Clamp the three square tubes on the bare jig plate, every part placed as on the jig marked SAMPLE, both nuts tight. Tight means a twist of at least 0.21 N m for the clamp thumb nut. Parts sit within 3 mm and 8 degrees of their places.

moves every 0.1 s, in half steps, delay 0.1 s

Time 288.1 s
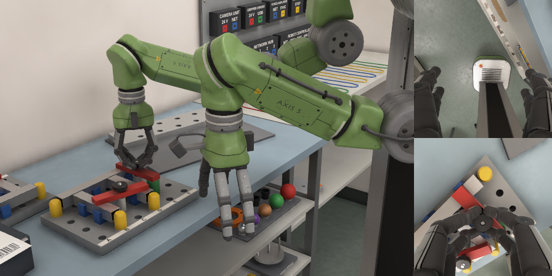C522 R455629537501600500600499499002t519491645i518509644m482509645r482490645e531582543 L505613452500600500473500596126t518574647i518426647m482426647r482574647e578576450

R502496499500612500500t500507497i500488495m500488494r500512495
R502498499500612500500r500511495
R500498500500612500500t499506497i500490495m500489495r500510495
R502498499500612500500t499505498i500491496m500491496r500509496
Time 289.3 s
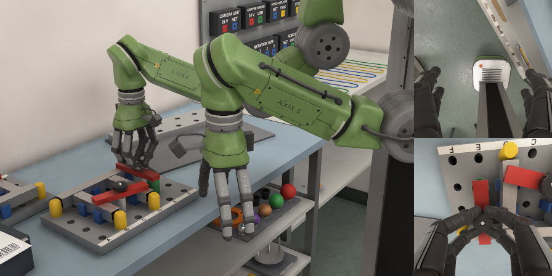C522 R455629537500600500420500440002t519491645i518509644m482510645r482490645e529590543 L505613452500600500473500596126t518574647i518426647m482426647r482574647e578575450

R502496499500612500500i500487495e498500501
R502498499500612500500e498500501
R504498499501612502500t499506498i500490496m500489496r500510496
R504498499501612502500t499504498i500493497m500493497r500507497
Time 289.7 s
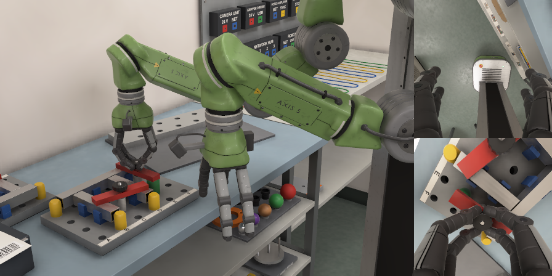C522 R455629537500600500402500519002t519491645i518509645m482509645r482490645e528590543 L505613452500600500473500596126t518574647i518426647m482426647r482574647e578575450

R504498499500602500500t499502499i500496498m500495498r500505498
R502498499500562500500t499500500i500497499m500497499r500503499
R502498499500522500500t499500500i500498499m500498499r500501500
Ri500499500r500501500
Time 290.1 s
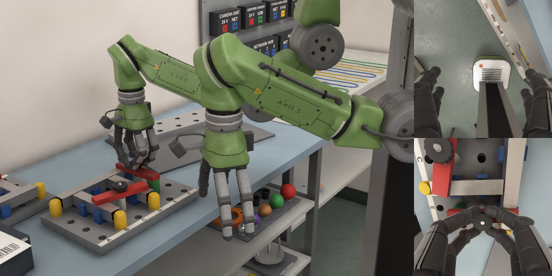C522 R455629537500600500422500563004t519489646i518510645m482511646r482489645e528592543 L505613452500600500473500596126t518574647i518426647m482426647r482574647e578575450

Rm500498500r500501500
Rt500501500i500499500m500499500r500501500
Rt500501500i500499500r500501500
Rt500499500i500500499m500500499r500499500
Rt500498500i500501500m500501500
Rt500497500i500502500m500502500r500497500
Rt500497500i500503500m500503500r500496500
Rt500494500i500507500m500506500r500494500
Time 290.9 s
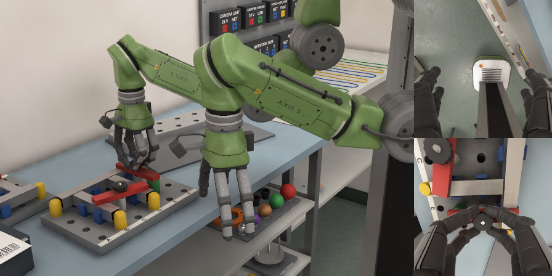C522 R455629537500600500422500563008t519487646i518511646m482513646r482487646e528592543 L505613452500600500473500596126t518574647i518426647m482426647r482574647e578575450

Ri500508500m500507500r500493500
Ri500508501m500507501r500495501
Rt500498501i500504501m500503501r500498501
R502498499500490500500i500501501e502492501 Le500502500
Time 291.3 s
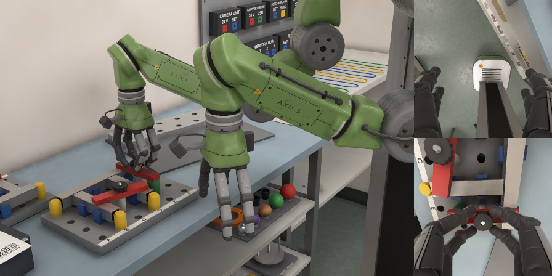C522 R455629537500600500422500563022t519482646i518520646m482520646r482480646e528592543 L505613452500600500473500596126t518574647i518426647m482426647r482574647e578575450

R502498499500450500500m500499500r500501500
R502498501500408500500i500499500
R502500501498390501500
R502498499498388501500
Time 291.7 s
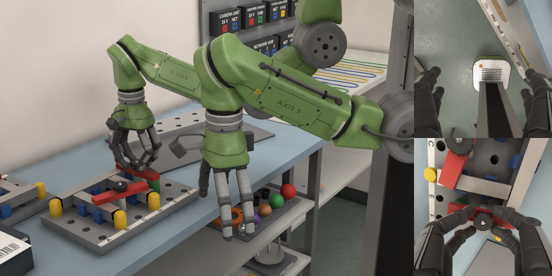C522 R455629537500600500402500522023t519481647i518520647m482520647r482481647e529590543 L505613452500600500473500596126t518574647i518426647m482426647r482574647e578576450

R502498499501388502500
R502500499501388502500
R502498501500390500500
R502498501500390500500
